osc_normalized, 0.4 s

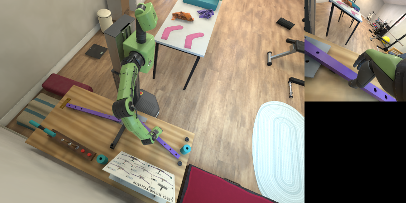R 388 -381 54, 0 -1 -100, 20 98 -1, 44, tips 15 17 125, 21 77 125, 4 76 125, -13 76 122. Base. Camera 471 -689 1139, -19 44 -88, 88 48 5

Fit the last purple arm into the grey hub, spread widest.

[-0.007, 0.001, 0.254, 0.002, 0.002, 0.004, 0.07, 0.000, 0.000, 0.000, 0.000, 0.000, 0.000, 0.000, 0.000, 0.000, 0.000, 0.000, 0.000, 0.000, 0.000, 0.000]
